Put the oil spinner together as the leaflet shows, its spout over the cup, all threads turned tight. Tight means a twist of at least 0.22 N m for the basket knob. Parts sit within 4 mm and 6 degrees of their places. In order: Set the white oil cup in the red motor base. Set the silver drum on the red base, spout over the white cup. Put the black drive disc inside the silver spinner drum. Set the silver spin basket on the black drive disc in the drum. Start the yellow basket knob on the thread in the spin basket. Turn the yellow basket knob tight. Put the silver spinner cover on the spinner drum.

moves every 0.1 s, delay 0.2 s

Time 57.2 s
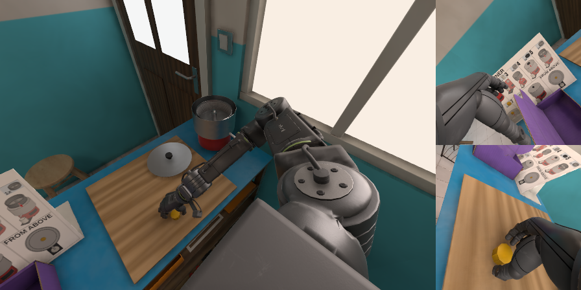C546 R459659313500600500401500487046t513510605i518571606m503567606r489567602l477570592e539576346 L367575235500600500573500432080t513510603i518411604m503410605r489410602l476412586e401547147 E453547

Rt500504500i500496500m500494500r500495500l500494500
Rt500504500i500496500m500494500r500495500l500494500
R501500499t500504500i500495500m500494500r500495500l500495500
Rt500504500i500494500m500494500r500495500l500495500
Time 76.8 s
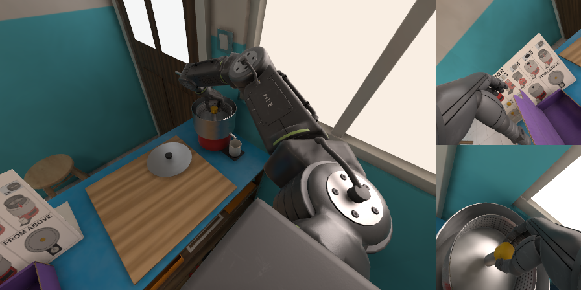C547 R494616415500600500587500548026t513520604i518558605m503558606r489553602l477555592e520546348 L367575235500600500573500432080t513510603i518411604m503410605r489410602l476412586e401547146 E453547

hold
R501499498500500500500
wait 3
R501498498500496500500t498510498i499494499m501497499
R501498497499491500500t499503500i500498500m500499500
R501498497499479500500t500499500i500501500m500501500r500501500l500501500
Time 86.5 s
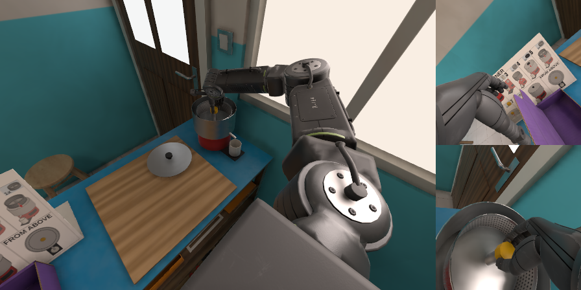C547 R494616415499600499528501596026t514521604i518559606m503559606r489553602l477555592e543550348 L367575235500600500573500432080t513510603i518411604m503410605r489410602l476412586e401547146 E453547

R502499497501550498500e430486496
R501497498502527499500t498511497m501495498
hold
hold
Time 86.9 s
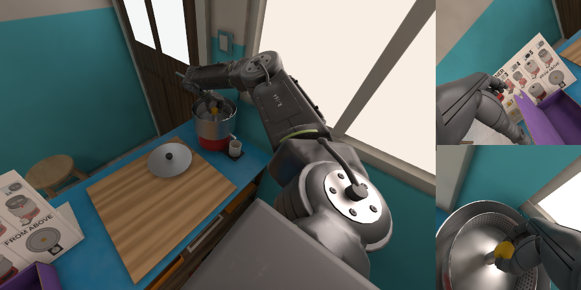C547 R494617415500600500585500553025t515521604i518559606m503559605r489553602l477555592e522547348 L367576235500600500573500432080t513510603i518411604m503410605r489410602l476412586e401548146 E453547

hold
hold
R501499498500500500500t497512497
hold
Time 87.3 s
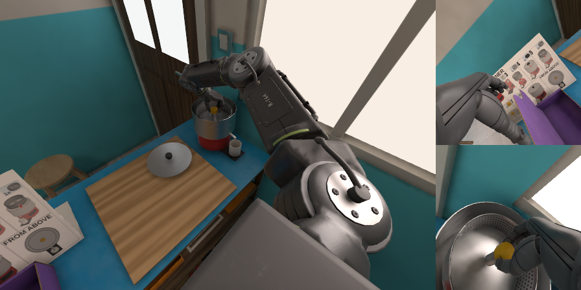C547 R494617415500600501587500549026t514520604i518558606m504559605r489553602l477555592e520546348 L367575235500600500573500432080t513510603i518411604m503410605r489410602l476412586e401547146 E453547

hold
hold
R501498497500497500500t499508499i499494499m500496499
R501498497499492500500t500502500i500499500m500499500
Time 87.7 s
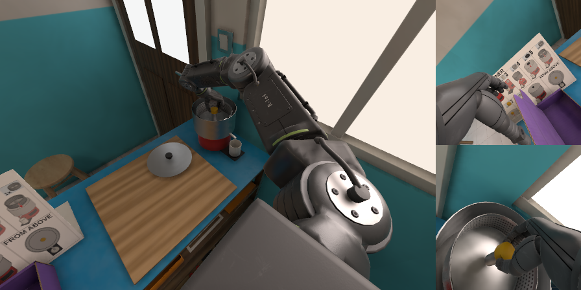C547 R494617415500600501587500548026t513520604i518558606m504559605r489553602l477555592e520547348 L367576235500600500573500432080t513510603i518411604m503410605r489410602l476412586e401547146 E453547

R502498497499479499500t500499500i500501500m500501500r500501500l500501500
R502499497499465499500t499499500i500501500m500502500r500502500l500502500
R501499497499452500500t499498500i500502500m500502500r500503500l500503500e553499501
R501500497499443501500t499498500i500502500m500503500r500503500l500503500e565512499
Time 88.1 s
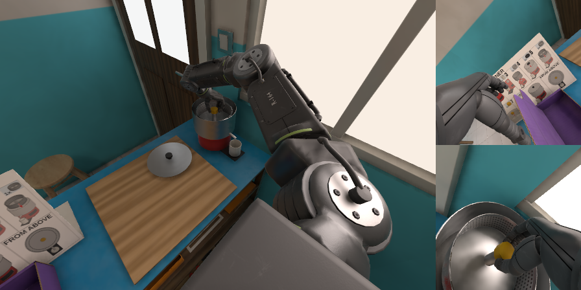C547 R494616415501600500576500565029t515518604i518560606m503560606r489554602l477556592e526544349 L367576235500600500573500432080t513510603i518411604m503410605r489410602l476412586e401547146 E453547

R500498499500438501500t499496500i500505500m500505500r500507500l500508500
R500498500501436501500i500504499r500510500l500510500
R500497499501436501500t499497500
R500498498501437501500i500501499
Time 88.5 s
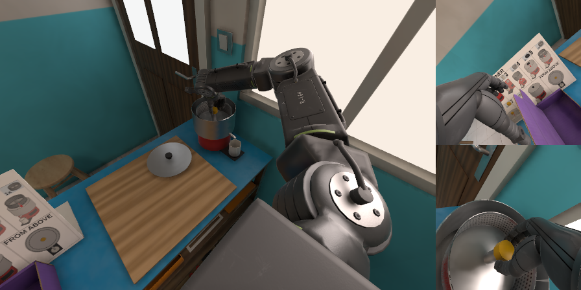C547 R493617415501600499517501598037t513515604i518565606m503565606r489561603l477563592e546547348 L367575235500600500573500432080t513510603i518411604m503410605r489410602l476412586e400547146 E453547

R501497498501439501500i500499500
R501498499501441502500
R502498500501443502500
R502497501501445502500
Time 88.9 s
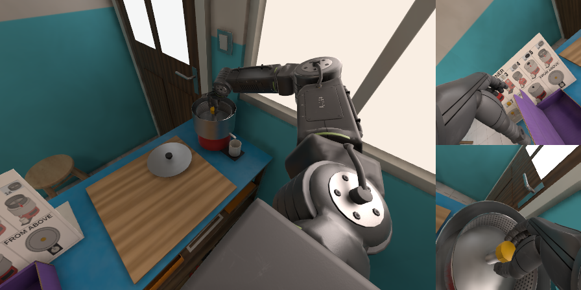C546 R494617414502600498447502585039t513514604i518566605m503566606r489566603l477567592e557550345 L367576235500600500573500432080t513510603i518411604m503410605r489410602l476412586e400547147 E453547

R501497501501444502500
R500497501501441502500
R499498499501448503500
R498498498501466503500
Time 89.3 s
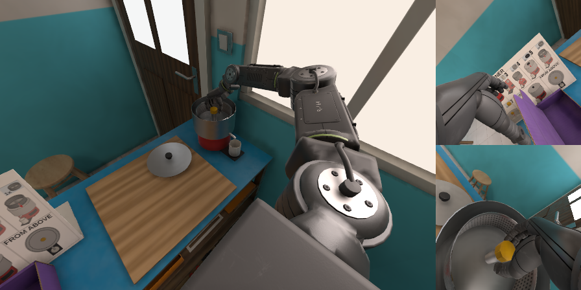C547 R494617415502600499410503543039t513514604i518565605m503566606r489566603l477567592e555554346 L367576235500600500573500432080t513510603i518411604m503410605r489410602l476412586e400547146 E453547

hold
hold
hold
hold
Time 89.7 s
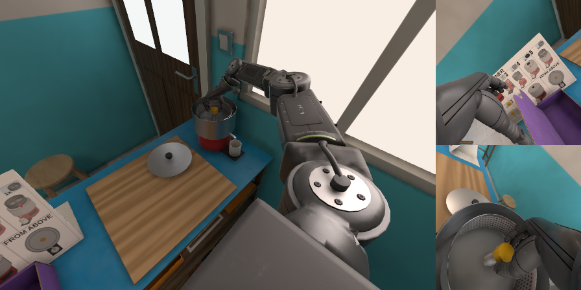C547 R494616415500600500400500505039t513514604i518565605m503566606r489566603l477567592e543559348 L367576235500600500573500432080t513510603i518411604m503410605r489410602l476412586e401547146 E453547

R500500499500502500500t500502500i500498500m500497499r500497500l500499500
R500500499500503500500t500505500i500495500m500494499r500494500l500496500
R500500498500505500500
R501499498500506500500t500504500i500495500m500495500r500494500l500496500
